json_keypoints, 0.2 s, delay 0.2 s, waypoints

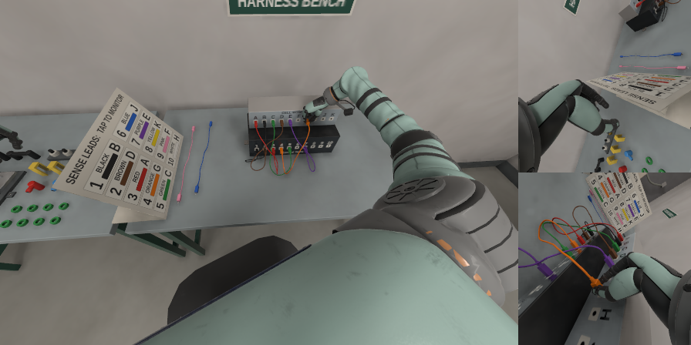R 492 -470 153, 19 -8 -98, 42 91 0, 0, tips 14 29 105, 14 47 106, 6 38 53. L 497 327 353, 18 18 -97, -72 70 0, 15, tips 13 -20 104, 13 -59 105, 5 -36 62. Base. Head -26 55. Camera 68 -29 628, 49 -25 -83, -44 -90 1
{"right": {"points": [469.7, -459.6, 270.3, 487.7, -479.0, 152.8, 496.3, -460.5, 152.8], "thumb": [14.2, 29.5, 104.5], "index": [14.0, 47.1, 106.1], "middle": [5.6, 37.6, 53.2]}, "left": {"points": [476.2, 306.0, 469.0, 484.7, 339.5, 352.7, 509.8, 315.2, 352.8], "thumb": [13.4, -19.8, 103.9], "index": [12.9, -58.6, 105.2], "middle": [5.3, -36.0, 62.3]}, "base": [0.0, 0.0, 0.000], "head": [-0.458, 0.960]}

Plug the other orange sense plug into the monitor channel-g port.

{"right": {"points": [476.0, -464.2, 269.1, 494.0, -483.9, 151.6, 502.8, -465.2, 151.6], "thumb": [17.3, 62.3, 86.9], "index": [20.9, 13.3, 85.1], "middle": [5.6, 36.6, 54.0]}, "left": {"points": [478.3, 305.6, 468.9, 485.9, 338.7, 352.4, 511.7, 313.5, 352.5], "thumb": [12.9, -19.2, 104.6], "index": [13.3, -58.2, 105.4], "middle": [5.3, -36.6, 62.1]}, "base": [0.0, -0.2, -0.001], "head": [-0.469, 0.959]}
